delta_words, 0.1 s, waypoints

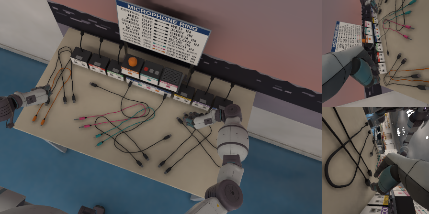R 251 1434 462, -51 69 51, -80 -18 -57, 11, tips 21 36 153, 23 80 155, 9 54 93. L -486 1264 529, -13 70 70, -98 0 -19, 11, tips 21 -36 153, 23 -81 154, 9 -54 92. Base. Camera 1477, 7 94 34, 100 -7 0

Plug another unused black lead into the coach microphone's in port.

R right 4 down 4 away 4 cw 1 close 1t499500500i500500500m500500500 L away 2 tipaway 0 close 1t499500500i500500500m500500500 B499500500
